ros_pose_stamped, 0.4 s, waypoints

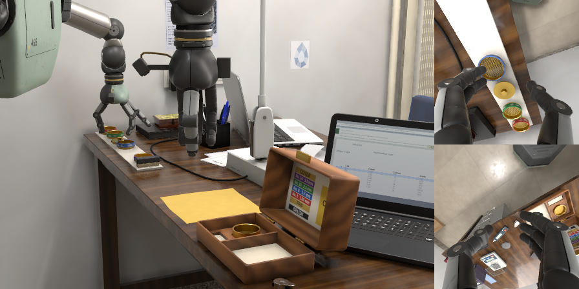R 495 -363 282, 0 -1 -100, 0 100 -1, 46, tips 0 -33 145, 23 31 146, 0 31 146, -23 31 146. L 127 655 68, -1 0 -100, -100 -4 1, 71, tips 0 45 145, 23 -44 147, 0 -43 147, -23 -103 129. Base. Camera 610 -1379 529, -7 97 -24, 100 8 0
right_pose: {position: {x: 0.4954, y: -0.3627, z: 0.2815}, orientation: {x: 0.000, y: 1.000, z: -0.003, w: 0.001}}
right_gripper: {position: 0.0464}
right_thumb: {thumb_x: 0.0000, thumb_y: -0.0330, thumb_z: 0.1446}
right_index: {index_x: 0.0230, index_y: 0.0311, index_z: 0.1464}
right_middle: {middle_x: 0.0000, middle_y: 0.0311, middle_z: 0.1464}
right_ring: {ring_x: -0.0230, ring_y: 0.0311, ring_z: 0.1464}
left_pose: {position: {x: 0.1273, y: 0.6548, z: 0.0676}, orientation: {x: 0.721, y: -0.692, z: -0.003, w: 0.002}}
left_gripper: {position: 0.0710}
left_thumb: {thumb_x: 0.0000, thumb_y: 0.0453, thumb_z: 0.1450}
left_index: {index_x: 0.0230, index_y: -0.0435, index_z: 0.1468}
left_middle: {middle_x: 0.0000, middle_y: -0.0435, middle_z: 0.1468}
left_ring: {ring_x: -0.0230, ring_y: -0.1027, ring_z: 0.1290}
base: {forward: 0.0000, left: 0.0000, turn_left: 0.000}

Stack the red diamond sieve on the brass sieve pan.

right_pose: {position: {x: 0.4956, y: -0.3621, z: 0.2823}, orientation: {x: 0.000, y: 1.000, z: -0.003, w: 0.001}}
right_gripper: {position: 0.0461}
right_thumb: {thumb_x: 0.0000, thumb_y: -0.0331, thumb_z: 0.1446}
right_index: {index_x: 0.0230, index_y: 0.0312, index_z: 0.1471}
right_middle: {middle_x: 0.0000, middle_y: 0.0312, middle_z: 0.1471}
right_ring: {ring_x: -0.0230, ring_y: 0.0313, ring_z: 0.1471}
left_pose: {position: {x: 0.0721, y: 0.7977, z: 0.0651}, orientation: {x: 0.817, y: -0.577, z: -0.005, w: 0.003}}
left_gripper: {position: 0.0715}
left_thumb: {thumb_x: 0.0000, thumb_y: 0.0456, thumb_z: 0.1450}
left_index: {index_x: 0.0230, index_y: -0.0439, index_z: 0.1468}
left_middle: {middle_x: 0.0000, middle_y: -0.0436, middle_z: 0.1469}
left_ring: {ring_x: -0.0230, ring_y: -0.1029, ring_z: 0.1286}
base: {forward: 0.0001, left: 0.0000, turn_left: 0.000}
